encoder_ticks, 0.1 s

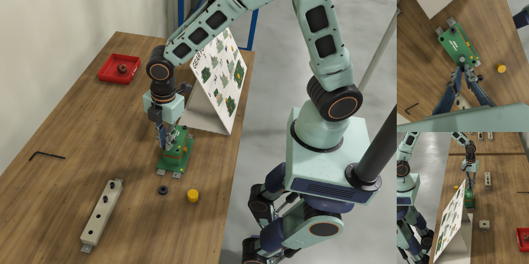R joints -21 24 -10 114 6 42 116, 460 91 103, 1 0 -100, -95 32 -1, 10. Torso joints 410. Base. Camera 254 703 822, 12 -68 -72, -98 -21 3
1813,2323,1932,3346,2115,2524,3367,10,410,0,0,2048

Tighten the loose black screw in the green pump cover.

1785,2326,1897,3347,2140,2526,3499,0,410,0,0,2048
